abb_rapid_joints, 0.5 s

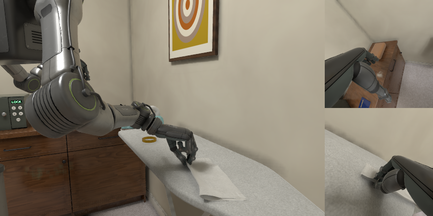R joints -36 30 120 -28 -70 86, 246 -610 904, 12 -29 -95, 37 -88 31, 0, tips 18 44 149, 28 62 150, 9 60 151, -12 52 66, -26 49 60. L joints 42 18 102 15 -105 14, 729 265 1195, 0 0 -100, -100 0 0, 114, tips 18 13 147, 25 -124 148, 5 -124 149, -15 -125 145, -33 -123 122. Torso joints 941. Camera -483 -795 1205, 92 35 -15, 35 -93 -1
T_ROB_R: MoveAbsJ [-35.6,30.1,119.7,-28.2,-70.2,86.0], vmax, fine, tool0;
T_ROB_R: g_MoveTo 0.0;
T_ROB_R: Set_thumb [17.8,44.0,149.2];
T_ROB_R: Set_index [28.5,61.9,149.6];
T_ROB_R: Set_middle [9.2,60.5,150.7];
T_ROB_R: Set_ring [-11.9,51.6,66.2];
T_ROB_R: Set_little [-26.1,49.4,60.2];
T_ROB_L: MoveAbsJ [41.7,17.6,101.9,14.5,-104.9,14.3], vmax, fine, tool0;
T_ROB_L: g_MoveTo 114.2;
T_ROB_L: Set_thumb [17.9,12.6,147.0];
T_ROB_L: Set_index [25.1,-124.1,148.4];
T_ROB_L: Set_middle [4.8,-124.5,149.1];
T_ROB_L: Set_ring [-14.9,-125.3,144.6];
T_ROB_L: Set_little [-33.4,-122.9,122.4];
Set_torso [940.7];

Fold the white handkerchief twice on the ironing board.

T_ROB_R: MoveAbsJ [-36.2,22.0,117.1,-45.2,-65.0,88.7], vmax, fine, tool0;
T_ROB_R: Set_thumb [19.6,63.5,142.5];
T_ROB_R: Set_index [26.5,54.3,146.8];
T_ROB_R: Set_middle [6.9,49.7,145.0];
T_ROB_R: Set_ring [-12.1,52.0,66.0];
T_ROB_R: Set_little [-25.4,48.9,61.0];
T_ROB_L: MoveAbsJ [41.8,17.6,101.9,14.5,-104.9,14.3], vmax, fine, tool0;
